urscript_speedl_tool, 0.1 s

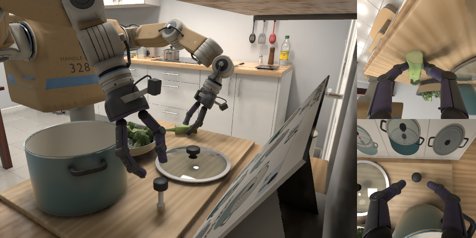R -47 231 424, 40 88 -25, -53 0 -85, 46, tips 0 -31 146, 0 31 147. L 37 310 805, -47 87 -14, 28 0 -96, 22, tips 0 17 146, 0 -21 146. Base. Camera 341, 0 32 95, 100 -2 0

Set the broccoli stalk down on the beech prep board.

speedl(in_tool([0.006, -0.003, 0.071, 0.00, 0.00, 0.00]), a=5) # right
rq_move(163) # right
set_thumb([0.000, 0.000, 0.000]) # right
set_index([0.000, 0.000, 0.000]) # right
speedl(in_tool([0.000, 0.000, 0.000, 0.00, 0.00, 0.00]), a=5) # left
rq_move(238) # left
set_thumb([0.000, 0.080, 0.026]) # left
set_index([0.000, -0.153, 0.069]) # left
set_base([0.000, 0.000, 0.00])
